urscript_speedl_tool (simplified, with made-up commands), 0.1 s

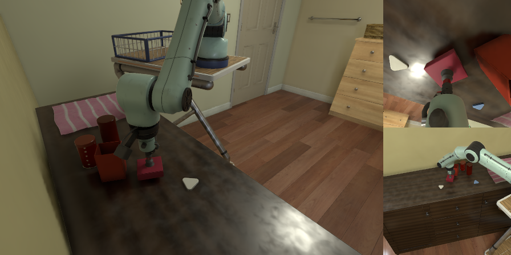R -109 351 407, 0 100 0, -100 0 6, 0. Camera 385, 0 50 86, 100 0 0

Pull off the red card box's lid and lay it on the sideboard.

speedl(in_tool([-0.001, -0.002, 0.033, 0.00, 0.00, 0.00]), a=5)
rq_move(255)
